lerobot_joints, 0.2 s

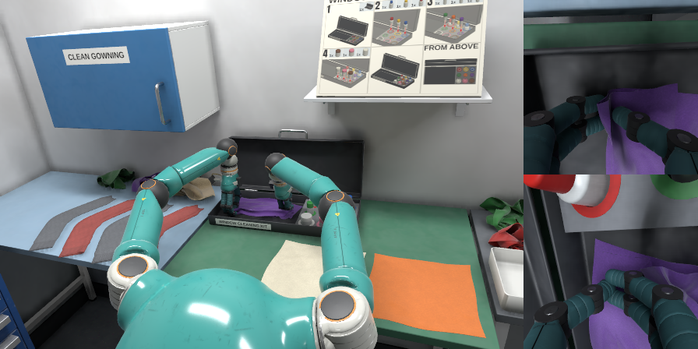R joints 135 23 -81 47 78 -77 -124, 732 52 22, 47 1 -88, -88 1 -47, 0, tips 0 -4 144, 12 3 146, -12 2 146. L joints 127 58 -74 60 -83 102 27, 654 237 21, -5 0 -100, 100 -8 -5, 5, tips 0 10 141, 12 -12 144, -12 -11 144. Torso joints 262. Base. Camera -415 -303 698, 85 33 -42, 33 -94 -8
{"right_j1.pos": 135.1, "right_j2.pos": 23.4, "right_j3.pos": -81.2, "right_j4.pos": 47.2, "right_j5.pos": 78.0, "right_j6.pos": -76.9, "right_j7.pos": -124.3, "right_grip.pos": 0, "right_thumb_x.pos": 0.0, "right_thumb_y.pos": -3.9, "right_thumb_z.pos": 144.5, "right_index_x.pos": 11.5, "right_index_y.pos": 2.9, "right_index_z.pos": 145.6, "right_middle_x.pos": -11.5, "right_middle_y.pos": 2.3, "right_middle_z.pos": 146.1, "left_j1.pos": 126.6, "left_j2.pos": 57.9, "left_j3.pos": -73.9, "left_j4.pos": 60.3, "left_j5.pos": -83.0, "left_j6.pos": 101.9, "left_j7.pos": 27.4, "left_grip.pos": 4, "left_thumb_x.pos": 0.0, "left_thumb_y.pos": 10.4, "left_thumb_z.pos": 141.4, "left_index_x.pos": 11.5, "left_index_y.pos": -12.3, "left_index_z.pos": 143.5, "left_middle_x.pos": -11.5, "left_middle_y.pos": -11.3, "left_middle_z.pos": 143.8, "t1.pos": 262.4, "forward.pos": 0.0, "left.pos": 0.0, "turn_left.pos": 0.0}

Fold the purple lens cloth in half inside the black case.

{"right_j1.pos": 135.0, "right_j2.pos": 23.3, "right_j3.pos": -81.2, "right_j4.pos": 47.1, "right_j5.pos": 78.0, "right_j6.pos": -76.8, "right_j7.pos": -124.3, "right_grip.pos": 0, "right_thumb_x.pos": 0.0, "right_thumb_y.pos": 3.0, "right_thumb_z.pos": 141.1, "right_index_x.pos": 11.5, "right_index_y.pos": -1.9, "right_index_z.pos": 143.2, "right_middle_x.pos": -11.5, "right_middle_y.pos": -3.6, "right_middle_z.pos": 143.5, "left_j1.pos": 126.5, "left_j2.pos": 58.2, "left_j3.pos": -73.8, "left_j4.pos": 60.9, "left_j5.pos": -82.9, "left_j6.pos": 101.8, "left_j7.pos": 27.7, "left_grip.pos": 0, "left_thumb_x.pos": 0.0, "left_thumb_y.pos": -1.1, "left_thumb_z.pos": 136.1, "left_index_x.pos": 11.5, "left_index_y.pos": -1.9, "left_index_z.pos": 140.6, "left_middle_x.pos": -11.5, "left_middle_y.pos": -2.1, "left_middle_z.pos": 140.4, "t1.pos": 262.4, "forward.pos": 0.1, "left.pos": 0.0, "turn_left.pos": 0.0}
